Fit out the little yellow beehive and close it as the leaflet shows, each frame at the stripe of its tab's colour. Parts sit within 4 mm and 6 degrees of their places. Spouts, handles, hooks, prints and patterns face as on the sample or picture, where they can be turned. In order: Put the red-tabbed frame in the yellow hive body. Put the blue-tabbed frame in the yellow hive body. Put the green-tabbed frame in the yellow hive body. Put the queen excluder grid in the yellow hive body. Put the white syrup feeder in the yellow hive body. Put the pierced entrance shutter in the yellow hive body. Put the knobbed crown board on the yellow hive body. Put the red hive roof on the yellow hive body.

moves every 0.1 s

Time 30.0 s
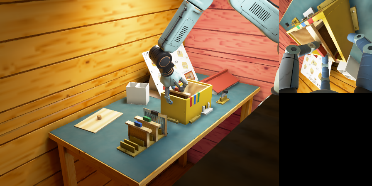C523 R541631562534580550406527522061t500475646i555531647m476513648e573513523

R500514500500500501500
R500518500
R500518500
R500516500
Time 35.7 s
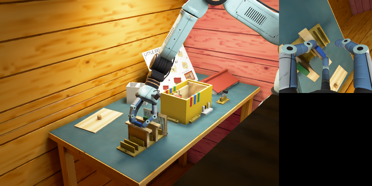C523 R494640506459579454409469529050t500468646i529517647m472517647e569520526

Rt500511501
Rm507495500
Rm503497500
Rt500503500m503495499
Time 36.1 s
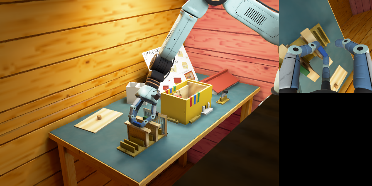C523 R494640506459579454409469529041t500476648i529517647m476516648e569520527

Rt500502500
hold
Rm504495499
Rt500501500
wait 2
R500491499
R500480499
R500464500
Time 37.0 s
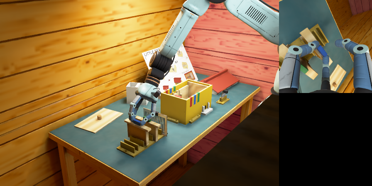C523 R494636506459579454409469529042t500475649i529517647m477515648e571517526

R502453503
R508449511
R516453520
R524462529
